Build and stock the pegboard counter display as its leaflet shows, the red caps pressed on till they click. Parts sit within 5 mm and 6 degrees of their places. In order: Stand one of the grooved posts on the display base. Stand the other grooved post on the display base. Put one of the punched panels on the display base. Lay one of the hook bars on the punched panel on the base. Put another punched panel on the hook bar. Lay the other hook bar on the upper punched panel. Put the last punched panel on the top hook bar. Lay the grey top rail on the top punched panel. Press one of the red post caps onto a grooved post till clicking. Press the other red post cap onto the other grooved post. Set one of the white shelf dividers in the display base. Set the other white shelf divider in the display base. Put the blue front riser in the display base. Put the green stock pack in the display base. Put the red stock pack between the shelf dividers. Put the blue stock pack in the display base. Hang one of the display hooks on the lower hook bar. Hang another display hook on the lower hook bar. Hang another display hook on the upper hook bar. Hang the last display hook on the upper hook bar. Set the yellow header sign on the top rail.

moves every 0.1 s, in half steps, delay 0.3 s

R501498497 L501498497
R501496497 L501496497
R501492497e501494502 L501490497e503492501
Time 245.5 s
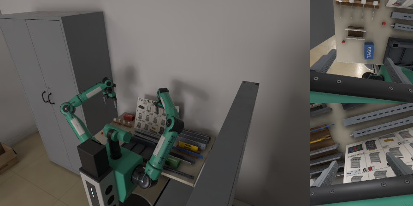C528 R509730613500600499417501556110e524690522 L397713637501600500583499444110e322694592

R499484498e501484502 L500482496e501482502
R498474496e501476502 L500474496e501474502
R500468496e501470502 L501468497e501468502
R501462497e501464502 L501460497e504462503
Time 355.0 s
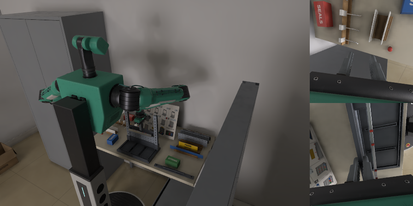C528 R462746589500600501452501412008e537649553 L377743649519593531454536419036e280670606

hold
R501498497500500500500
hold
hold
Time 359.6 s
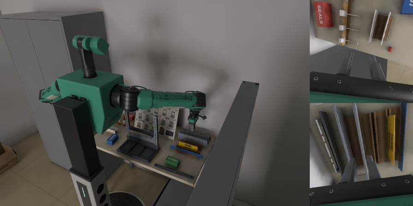C528 R569754593500600500452500412026e556645518 L377743649519593531454536419036e280670606

hold
R499498498501500502500
R497496499
hold
hold
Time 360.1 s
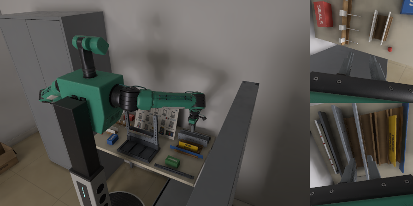C528 R569755593501600500452500412026e556645518 L377743649519593531454536419036e280670606

hold
R499514498
R499532498
R496546497498500501500
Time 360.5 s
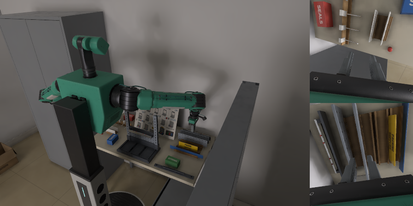C528 R568755593500600500452500412026e556645518 L377743649519593531454536419036e280670606

R496550497
R496548497e483530526
R496544497
R498538496
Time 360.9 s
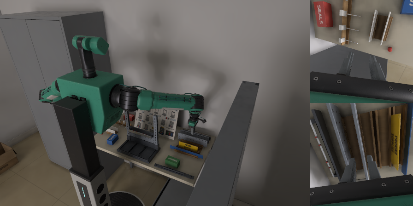C528 R568763593499600500452499412026e555649520 L377743649519593531454536419036e280670606

R498532496500500500491
R499526498
R499522498
hold
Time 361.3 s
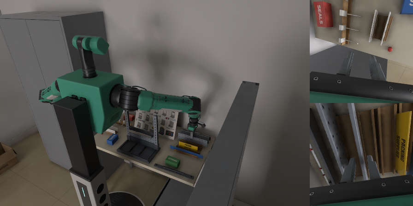C528 R568773593499600499452499412026e552656524 L377743649519593531454536419036e280670606

R499500498
R499498498500500500483
hold
hold
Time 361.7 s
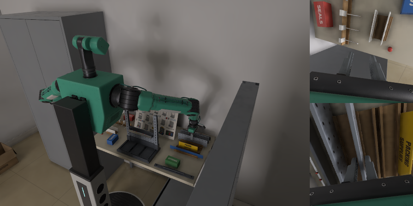C528 R568777593499600499452499412017e550659526 L377743649519593531454536419036e280670606

hold
R499496498
R499484498
R499470498
R499464498
R499466498
